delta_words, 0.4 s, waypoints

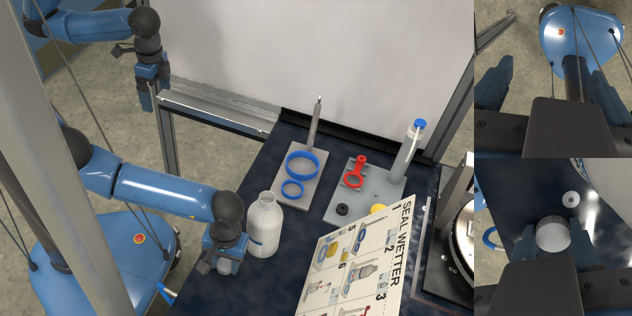R -12 902 477, 0 100 0, 95 0 -31, 40. L -210 741 900, 0 100 0, -35 0 -94, 94. Base. Camera 915, 1 74 67, 100 -2 0

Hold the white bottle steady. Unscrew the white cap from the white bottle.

R down 1 tipaway 0 open 25 L right 1 tipaway 0 B500500499
